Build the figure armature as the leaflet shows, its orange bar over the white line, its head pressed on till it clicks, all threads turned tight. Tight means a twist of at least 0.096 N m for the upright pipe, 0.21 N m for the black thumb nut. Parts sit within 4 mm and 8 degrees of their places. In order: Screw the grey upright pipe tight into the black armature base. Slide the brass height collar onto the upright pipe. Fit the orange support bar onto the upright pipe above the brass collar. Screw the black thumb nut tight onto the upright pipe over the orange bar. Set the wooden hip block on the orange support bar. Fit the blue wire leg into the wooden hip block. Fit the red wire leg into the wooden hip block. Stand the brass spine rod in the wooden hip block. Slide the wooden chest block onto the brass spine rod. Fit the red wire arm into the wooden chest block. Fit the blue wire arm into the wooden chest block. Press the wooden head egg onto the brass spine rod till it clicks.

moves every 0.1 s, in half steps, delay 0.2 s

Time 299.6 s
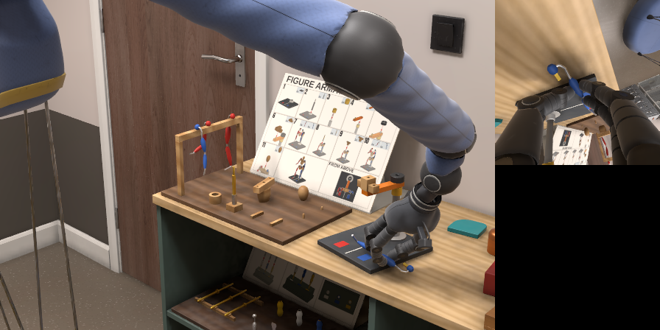C521 R570699632473585544404480480010t500483678i515511678m485521678e534564522

R493498507
R496498501
hold
hold
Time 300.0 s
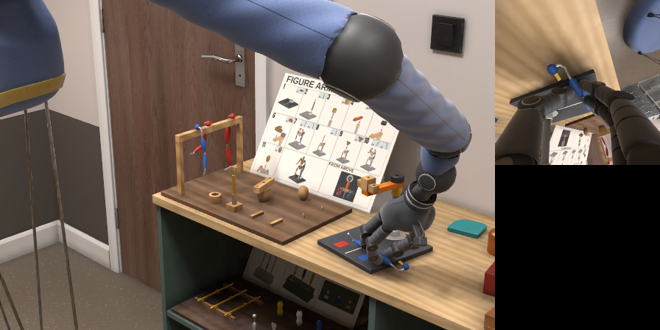C521 R569699634472585544404480480010t500483678i515511678m485521678e534565523

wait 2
R494498503496500496500
R493498504489500492500
R492498506484500490500t500503498i500499500
R493498507487500490500t500505497
